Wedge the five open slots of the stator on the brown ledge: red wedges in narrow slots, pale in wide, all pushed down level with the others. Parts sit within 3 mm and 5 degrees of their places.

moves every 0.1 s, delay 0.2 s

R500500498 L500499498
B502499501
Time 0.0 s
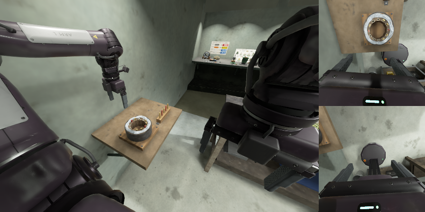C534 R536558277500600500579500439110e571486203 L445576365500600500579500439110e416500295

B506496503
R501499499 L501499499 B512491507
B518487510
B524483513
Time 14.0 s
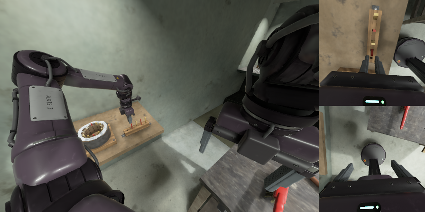C534 R536557277500600500579500439110e570486203 L449626381499600499555500417016e419523320

L500506499
hold
hold
hold
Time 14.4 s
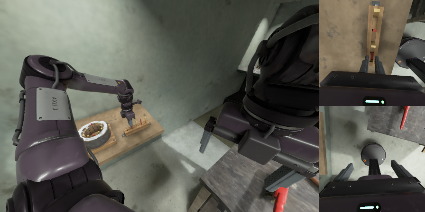C534 R536557277500600500579500439110e570486203 L449631381500600499555500417016e419524321

L500499498501500500484
hold
hold
hold
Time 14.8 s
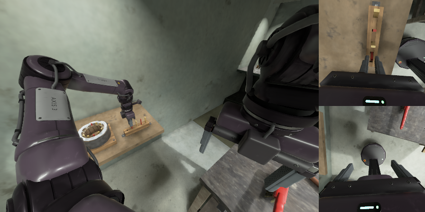C534 R536557277500600500579500439110e570486203 L449631381500600500555500417016e419524321

hold
hold
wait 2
L500495498
L500489498
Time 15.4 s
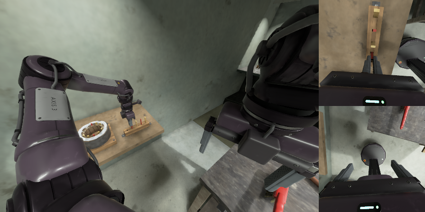C534 R536557277500600500579500439110e570486203 L449631381500600500555500417006e419524321

L500478499
L500465499e504483493
L498457498e504479489
L494453496
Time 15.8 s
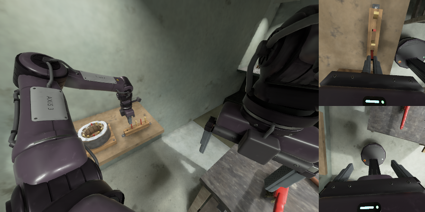C535 R536557277500600500579500439110e571486203 L449622381500600501555500417006e419520318

L484457494
L469466490
L457479487499500500500
L451490486
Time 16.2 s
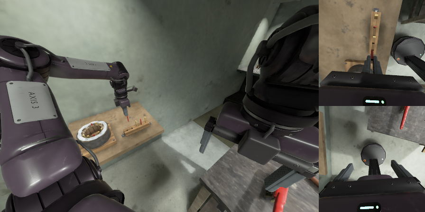C534 R536557277500600500579500439110e570486203 L441604379500600501555500417006e415513310

L449497485
L448499485e487497482
L452502486e491498485
L458508488e491502490
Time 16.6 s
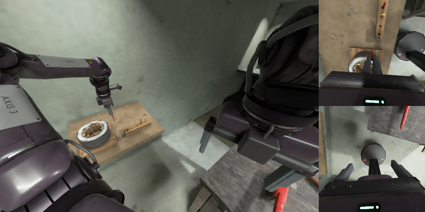C534 R536557277500600500579500439110e571486203 L419602374501600500555499417006e408512301

L470513490e493505495
L486514495
L497511498
L501504499
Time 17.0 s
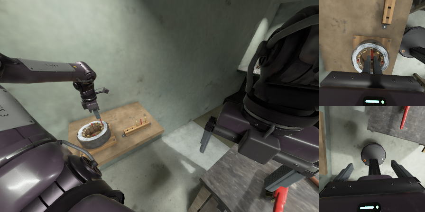C534 R536557277500600500579500439110e571486203 L406607370500600500555500417006e405513298

hold
hold
hold
L499503499
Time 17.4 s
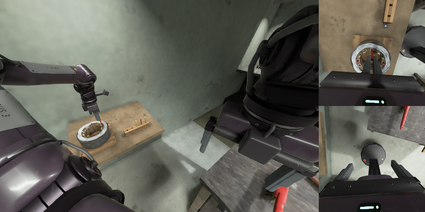C534 R536557277500600500579500439110e571486203 L406608370500600500555500417006e404514298

L499507499
L500511499
L500513498
L500515498
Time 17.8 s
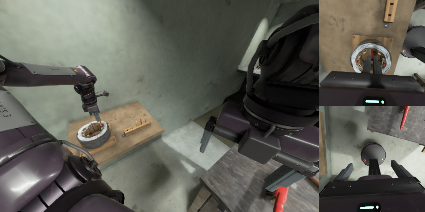C534 R536557277500600500579500439110e571486203 L405611371500600500555500417006e403515299

L500517498
L500518498
L500518499
L500519499
